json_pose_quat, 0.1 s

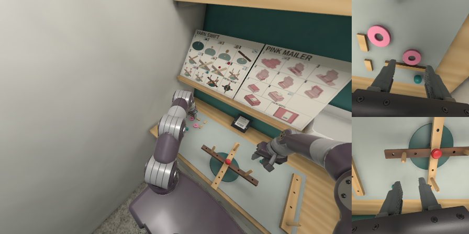R 444 -80 243, 11 3 -99, -23 97 1, 34. L 579 427 65, 30 0 -95, -2 100 0, 57. Base. Camera -1 56 813, 47 46 -75, 70 -72 0
{"right": {"position": [0.444, -0.080, 0.243], "rotation": [0.058, -0.113, 0.992, 0.011], "gripper": 0.034}, "left": {"position": [0.579, 0.427, 0.065], "rotation": [0.152, -0.008, 0.988, 0.001], "gripper": 0.057}, "base": [0.000, 0.000, 0.000]}

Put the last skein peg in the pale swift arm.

{"right": {"position": [0.419, -0.133, 0.240], "rotation": [0.040, -0.039, 0.998, 0.004]}, "left": {"rotation": [0.152, -0.008, 0.988, 0.002]}}
